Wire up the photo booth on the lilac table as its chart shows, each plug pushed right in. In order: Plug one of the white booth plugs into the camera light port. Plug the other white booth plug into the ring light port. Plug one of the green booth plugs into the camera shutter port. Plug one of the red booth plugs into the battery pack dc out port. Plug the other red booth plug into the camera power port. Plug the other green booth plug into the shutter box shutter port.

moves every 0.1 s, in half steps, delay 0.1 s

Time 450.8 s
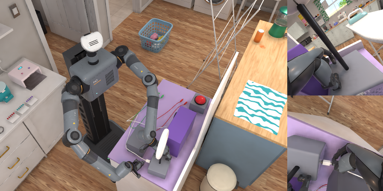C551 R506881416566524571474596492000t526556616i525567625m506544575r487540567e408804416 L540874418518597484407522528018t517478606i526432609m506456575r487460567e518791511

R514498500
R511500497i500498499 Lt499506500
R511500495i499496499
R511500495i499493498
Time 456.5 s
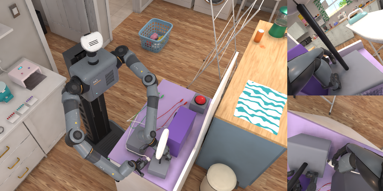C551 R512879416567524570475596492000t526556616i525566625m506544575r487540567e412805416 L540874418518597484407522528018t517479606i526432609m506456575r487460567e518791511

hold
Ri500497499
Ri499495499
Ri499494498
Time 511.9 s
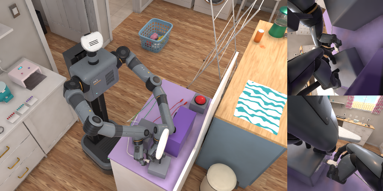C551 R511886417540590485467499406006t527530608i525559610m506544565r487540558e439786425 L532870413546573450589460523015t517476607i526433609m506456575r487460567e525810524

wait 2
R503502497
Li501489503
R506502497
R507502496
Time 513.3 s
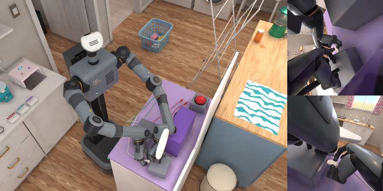C551 R511886417541590485467499406006t527530608i525559610m506544565r487540558e439786425 L533870413546574450589461523016t517476607i526430610m506456575r487460567e525810524

L499506499i500494501
Li500496501
Li500497501
L499508499i500498501
R504502499 L499512499i500499500
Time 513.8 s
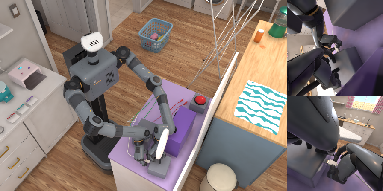C551 R511886417540590485467499406006t526530608i525559610m506544565r487540558e439786425 L533870413546573450589460523018t517476607i526427611m506456575r487460567e525810524

L499514499i500499500
R506500497 L501518499i500499500
L501518499i500499500
R507502499 L504518499
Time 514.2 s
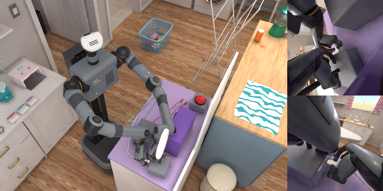C551 R511886417540590485467499406006t526530608i525559610m506544565r487540558e439786425 L532870413545573450589461523016t517476607i526431609m506456575r487460567e525810524

L504518499i500498501
R506502497
hold
Li500497502
R506502497504500499500
R507502496507502499500 L507518499
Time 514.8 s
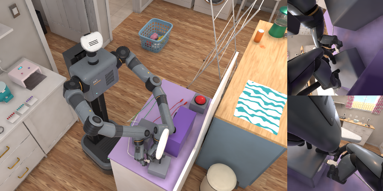C551 R511886417540590485467499406006t526530608i525559610m506544565r487540558e440786425 L532870413545574450589461523015t517476607i526432608m506456575r487460567e524811524

R507502496507502499500 L507520499
R507502496506502497500 Li500496502
R507502496506502497500 L507522499
R507502496506502497500
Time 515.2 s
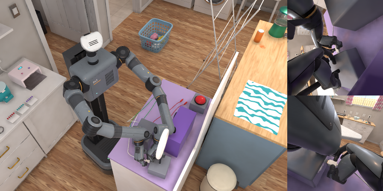C551 R512886417542590489465504406006t526530608i525559610m506544565r487540558e438786424 L532871413545574450589461523015t517476607i526433609m506456575r487460567e524811524

hold
hold
R509502497499500501500 Li500495502
R509502497497502503500 Li500494502
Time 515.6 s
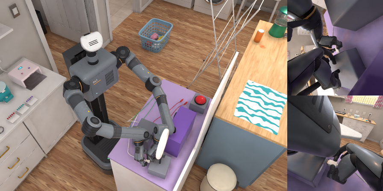C551 R512886417542590490465506407006t526530608i525559610m506544565r487540558e437786424 L531871413545574450589462523015t517476607i526433609m506456575r487460567e524811524

R510502496496502501500 L508524500
R510502496496502501500
R510502496494502503500
R511504495
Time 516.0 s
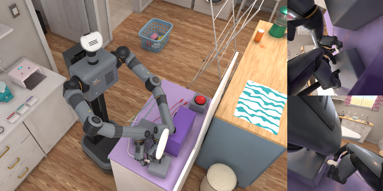C551 R512886417541590486463503407005t526530608i525559610m506544565r487540558e439787425 L531871413545574449589462523015t517476607i526433609m506456575r487460567e524811524

R511504495499500501500 Li500493503
R510502496499500501500
hold
hold
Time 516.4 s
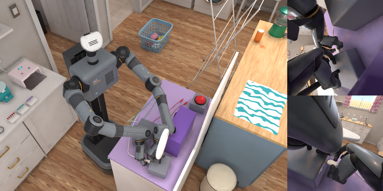C551 R512886417540590484463500407005t526530608i525559610m506544565r487540558e440787425 L532871413545574449589462523015t517476607i526433609m506456575r487460567e524811524

R510504493
R512504492 Li501493502
R513502493
R514502492501500499500
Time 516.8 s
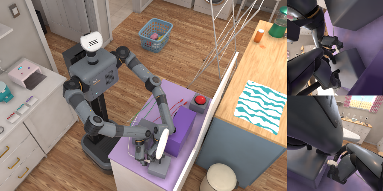C551 R512886417540590484463500407005t526530608i525559610m506544565r487540558e441787426 L532871413545574449589462523015t517476607i526433609m506456575r487460567e524811524

R516502491
Li501492502
hold
hold
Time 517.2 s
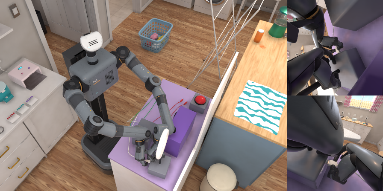C551 R513886417541590485463501407005t525530608i525559609m506544565r487540558e440787425 L532871413545574449589462524015t517476607i526432609m506456575r487460567e524811524

L507526499
hold
hold
R516504491
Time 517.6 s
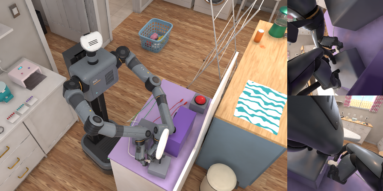C551 R513886417541590485463501407005t525530608i525558609m506544565r487540558e440787425 L532871413545574449589462524015t517476607i526432609m506456575r487460567e524811524

R517504489
R517504489501500501500 Li501492503
R516502491
R517502489
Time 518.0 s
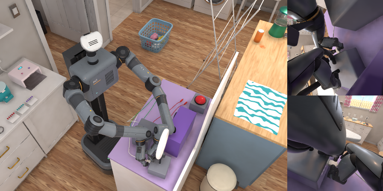C551 R514886416540590485463501407005t525530608i525559609m506544565r487540558e441788426 L532871413545574449589462524015t517476607i526432609m506456575r487460567e524811524

R520502489
hold
L507528499
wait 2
R512502492 Li501491502
R504502493
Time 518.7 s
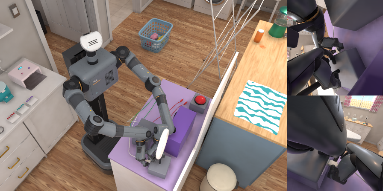C551 R514886416540590485462501407006t525530608i525559609m506544565r487540558e441788426 L532871413545574449589462524015t517476607i526433609m506456575r487460567e524811524

R497504497
R493504498
R494504500
R494504497
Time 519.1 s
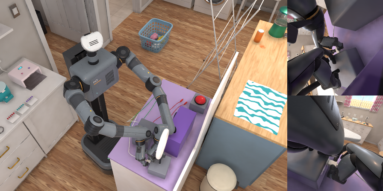C551 R513886417541590485463501407006t527530608i525559610m506544565r487540558e440787425 L532871413544574449590462524016t517476607i526431609m506456575r487460567e524811524

L504526499i501493503
hold
hold
hold
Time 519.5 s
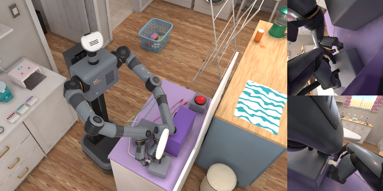C551 R513886417540590485463501407006t528529609i525558610m506544565r487540558e440787425 L532871413544574450590463524016t517476607i526431609m506456575r487460567e524811524

R499504496t502519490i499482488 L504514499
R503504494t501507498i500493497 L504500499i500493503
R504504496t500499500i500501500 L501492499
Rt500499500 L499488499i500496501
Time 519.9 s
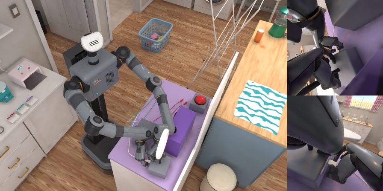C551 R513886417540590485463501407006t527529609i525558610m506544565r487540558e440787425 L532870413545574450589461523018t517476607i526427611m506456575r487460567e525810524

R500500497t501498500i500503500 L501482501499492493500i500502499
R497496497t501498500i500503500 L501478501499484490500i499505498
R490490498t500495500i501507500m500500502r500500501 L497472500497482497500i499506498
R483486502t494490500i501511500m500499505r500500504 L494466503494482503500i500504498
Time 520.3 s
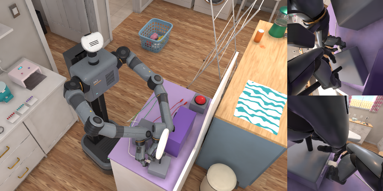C551 R513886416540590485463501407010t528526609i525561610m506544565r487540558e440787425 L532866413551572452586457528018t517476607i526428611m506456575r487460567e527807525

R473480501t491491500m500500506r500499506 L489452503491478508500
R462474492t492497499i501506499m500500506r500500506 L484440504490476512500
R451470486t495503499m500500505r500500504 L481438507490478515500
R447464482 L481442509491484517500
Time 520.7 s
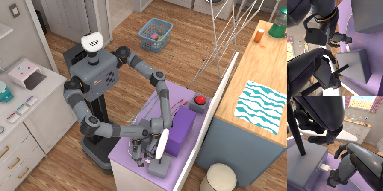C551 R507881415540590485463501407024t520517609i526571609m506544571r487540564e435782422 L530856414555572457582464545016t517476607i526431609m506456575r487460567e531803528

R445456477m500500502r500500501 L483442514497492520500
R446450474r500500501 L485440519501500521500
R451442477 L492442527505506517500
R460440480 L496452534507510513500
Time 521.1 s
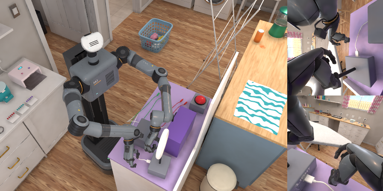C551 R495872410540590485463501407021t518521608i526572609m506544574r487540566e423773417 L526843417547578458583478552016t517476607i526431609m506456575r487460567e534799533

R472448485 L494480547508504520500
R483458491 L491508563511494529500
R492474494 L491518575512488533500
R497486497 L494520578513484531500
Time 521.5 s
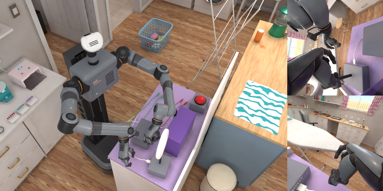C551 R488859407540590485463501407021t518521608i526572609m506544575r487540567e412765416 L524838429531588463586490550016t517476607i526431609m506456575r487460567e538800540

L498520576516482526500
L502520572519480523500
L505520567519478520500
L507520562521476516500
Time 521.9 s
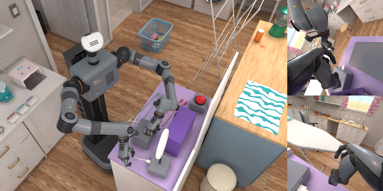C551 R488858407540590485463501407021t518521608i526572609m506544575r487540567e411764416 L523843446518596478579500562016t517476607i526431609m506456575r487460567e541803554

L510518557521476513500
L513518554519476512500
L514520553520474509500
L517520550520474509500
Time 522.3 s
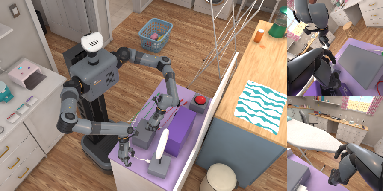C551 R488858407540590485463501407021t518521608i526572609m506544575r487540567e411764416 L525847460511599495566497575016t517476607i526431609m506456575r487460567e542802563

L517518550520472509500
L517518550520470509500
L517518550518470508500
L517518550518470508500
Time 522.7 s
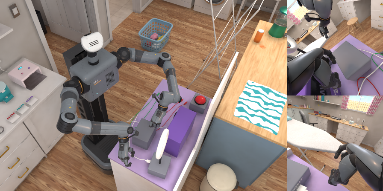C551 R488858407540590485463501407021t518521608i526572609m506544575r487540567e411764416 L528851471503599511548489587016t517476607i526431609m506456575r487460567e543800571

L516518549517470509500
L514520547515470507500
L514520547514470509500
L513520548515470510500
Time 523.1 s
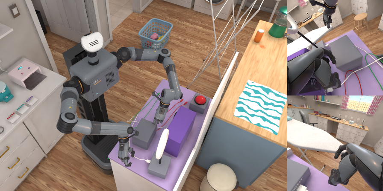C551 R488858407540590485463501407021t518521608i526572609m506544575r487540567e411764416 L531855481495598521531481593016t517476607i526431609m506456575r487460567e542798580

L509520547514470512500
L503526547511470514500
L489536546507474519500
L476548545504478524500
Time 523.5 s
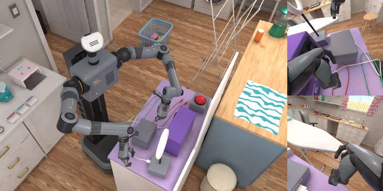C551 R488858407540590485463501407021t518521608i526572609m506544575r487540567e411764416 L532859492480594528510474596016t517476607i526431609m506456575r487460567e541796588

L461556531495488527500
L453554517488496525500
L467534506491500517500
L487510501497500506500
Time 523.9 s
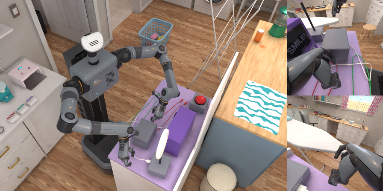C551 R488858407540590485463501407021t518521608i526572609m506544575r487540567e411764416 L522872499458588521505479598016t517476607i526431609m506456575r487460567e537801596

L499500499
hold
hold
hold
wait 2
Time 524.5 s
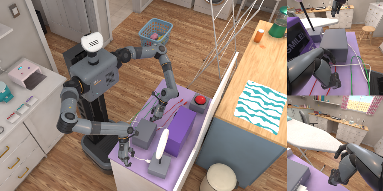C551 R488858407540590485463501407021t518521608i526572609m506544575r487540567e411764416 L522872499458588521506480598016t517476607i526431609m506456575r487460567e537803596

R497498503
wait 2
R500498500
hold
R500502503500498500500 L500502500
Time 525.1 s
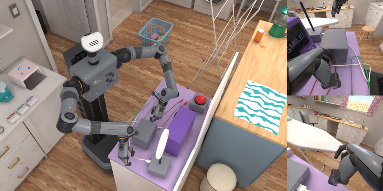C551 R488858407540590485463501407021t518521608i526572609m506544575r487540567e410764416 L522872499458588521506480598016t517476607i526431609m506456575r487460567e536803596

R501518516497488500500 L497510500
R502536531496478501500 L496520498499500501500
R503546541496474501500 L497526497
R503546541496472501500e523514501 L499528499500500503500
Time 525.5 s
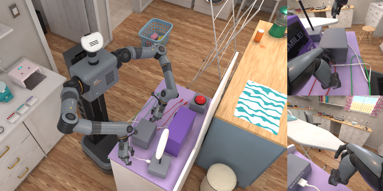C551 R488862411541590487471500404021t518521608i526572609m506544575r487540567e412766416 L521874499457588521506480598016t517476607i526431609m506456575r487460567e536804596

R503546541497472500500 L497528500
R503548541497474500500 L496526498
R503556538497480500500 L494526497499500501500
R505564531497488500500 L496524496
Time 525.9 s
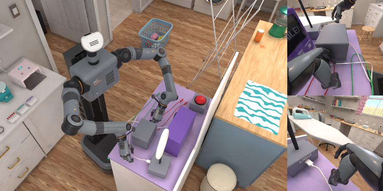C551 R489872420542590494491497400021t518521608i526572609m506544575r487540567e417770416 L521880498456587521506480598015t517476607i526432609m506456575r487460567e536807595

R508570523 L497516497
R507570516
R503552509
R500528503 L497500497
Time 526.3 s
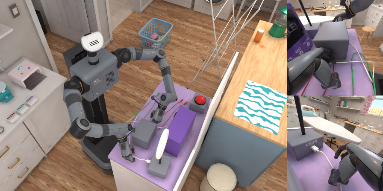C551 R490886426542590495497496400021t518521608i526572609m506544575r487540567e425781417 L520883498455587519506481598015t517476607i526432609m506456575r487460567e535810594

R500510500
L497500497501502501500i500498501
hold
hold
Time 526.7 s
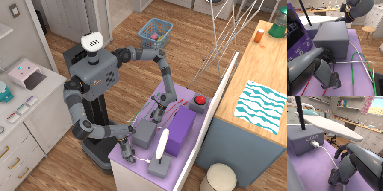C551 R490891426543590495497496400021t518521608i526572609m506544575r487540567e426784418 L520883498455587519506481598015t517476607i526433609m506456575r487460567e535810594

R499500499 L497500497i500498500
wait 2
R497500497
hold
Li500498500
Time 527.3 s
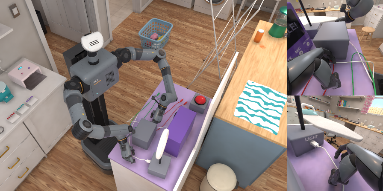C551 R490891426543590495497496400021t518521608i526572609m506544575r487540567e426784418 L521884498455587519506482598015t517476607i526432609m506456575r487460567e535810594

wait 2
R500504497
R500508497 Li500497500
R501510499
R501510499
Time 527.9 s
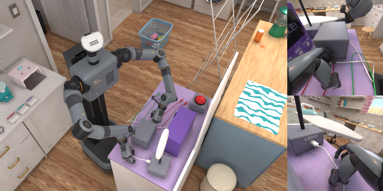C551 R490892426543590495497496400021t518521608i526572609m506544575r487540567e426784418 L521884498455587519506482598015t517476607i526432609m506456575r487460567e535810594

R499510499
R499510499
R499510499
R499500499t499500500 L499500499500500500500i500498500
